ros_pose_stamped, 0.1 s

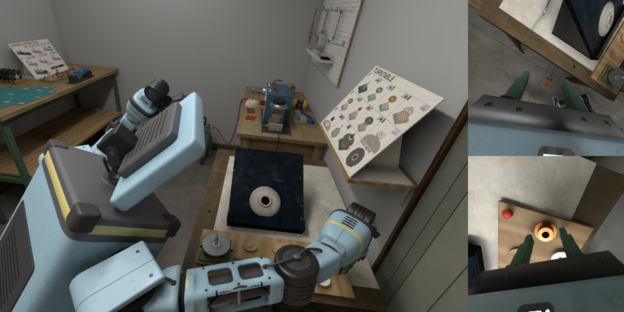R 688 -411 44, -1 0 -100, -27 -96 1, 52. L 484 272 280, 38 -19 -91, -42 -91 1, 65. Base. Camera 26 -569 756, 58 64 -51, 77 -63 8
right_pose: {position: {x: 0.6879, y: -0.4112, z: 0.0439}, orientation: {x: 0.991, y: -0.135, z: -0.002, w: 0.002}}
right_gripper: {position: 0.0524}
left_pose: {position: {x: 0.4843, y: 0.2721, z: 0.2803}, orientation: {x: 0.953, y: -0.211, z: 0.212, w: 0.050}}
left_gripper: {position: 0.0647}
base: {forward: 0.0000, left: 0.0000, turn_left: 0.000}

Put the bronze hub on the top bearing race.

right_pose: {position: {x: 0.6893, y: -0.4109, z: 0.0328}, orientation: {x: 0.991, y: -0.134, z: -0.001, w: 0.003}}
left_pose: {position: {x: 0.4841, y: 0.2720, z: 0.2804}, orientation: {x: 0.953, y: -0.211, z: 0.212, w: 0.050}}
base: {forward: -0.0001, left: 0.0000, turn_left: 0.000}
